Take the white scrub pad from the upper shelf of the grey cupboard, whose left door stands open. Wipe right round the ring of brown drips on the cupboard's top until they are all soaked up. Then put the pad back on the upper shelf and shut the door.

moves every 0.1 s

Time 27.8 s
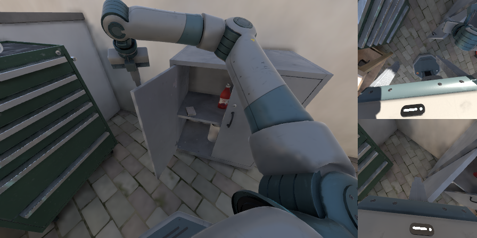C541 R455563384490588546598500521000e546515361 L422491320500600500588500547128e411461244

hold
R509499495 L500499498
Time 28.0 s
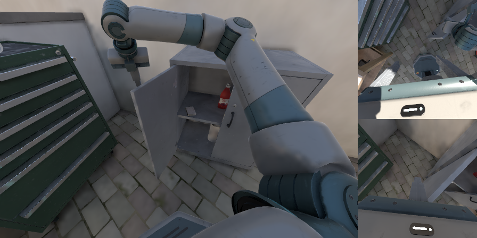C541 R455563384490588546598500521000e546515361 L422491320500600500588500547128e411461244

R517499491
R526499487
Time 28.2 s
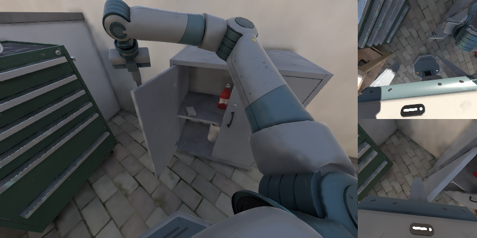C541 R457563383490588546598500521000e548515361 L422491319500600500588500547128e411461244

R531499484500499500500
R536499482
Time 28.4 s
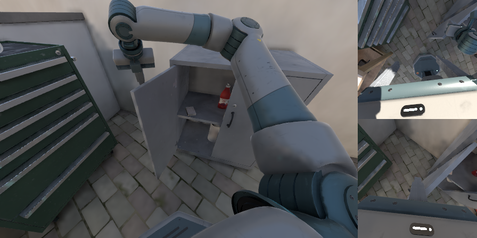C541 R462563381489588546598500522000e552515361 L422491319500600500588500547128e411461244

R540500480e536500499
R546499479e541499497
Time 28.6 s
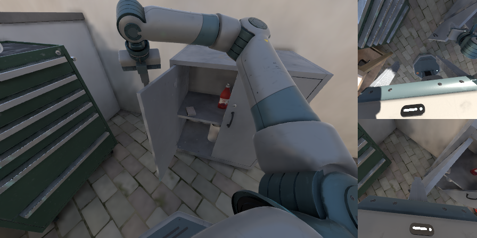C541 R468563378489588546597500522000e558516361 L422491319500600500588500547128e411461244

R551499480
R558499482
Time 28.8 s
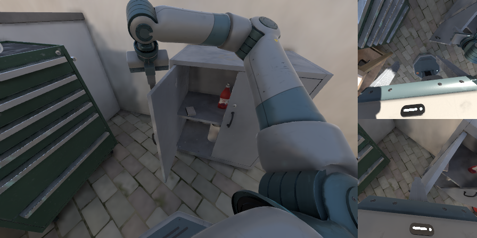C541 R475563375489588547597500522000e565515361 L422491319500600500588500547128e411461244

R562500485
R566500491
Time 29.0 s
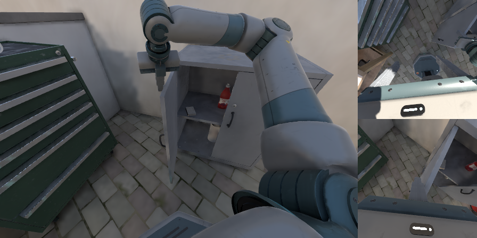C541 R485563372489588547597500522000e574516360 L422491319500600500588500547128e411461244

R567499496
R568499502e567516482
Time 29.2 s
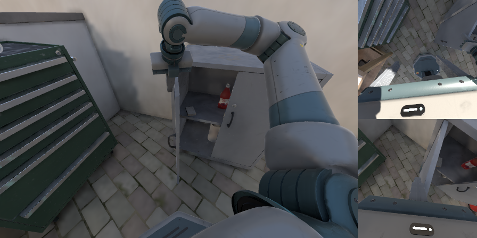C541 R495563372489588546597501522000e584518358 L422491320500600500588500547128e411461244

R568499507e566519479
R567499514e565521476
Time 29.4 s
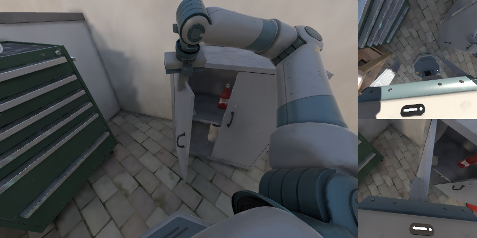C541 R506563372489588546597501523000e595521354 L422491320500600500588500547128e411461244

R565500519e561525475
R562500524e555525474
